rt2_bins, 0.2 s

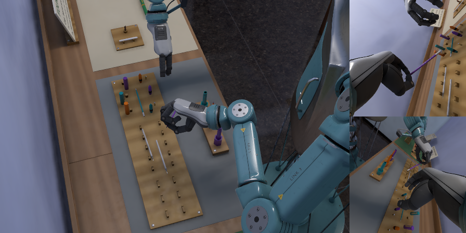R 545 -28 146, 0 0 -100, -37 93 0, 45, tips 15 17 124, 21 77 125, 4 77 125. L 480 189 144, 58 30 -75, -81 25 -53, 0, tips 18 -38 106, 19 -53 108, 7 -44 65. Base. Camera 285 791 1097, 15 -55 -82, -96 -27 0

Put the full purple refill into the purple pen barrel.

0 128 128 128 128 128 128 135 128 128 128 128 128 128 128 128 128 115 121 139 158 105 92 254 128 128 128 128 128 128 128 128 128 128 128 128
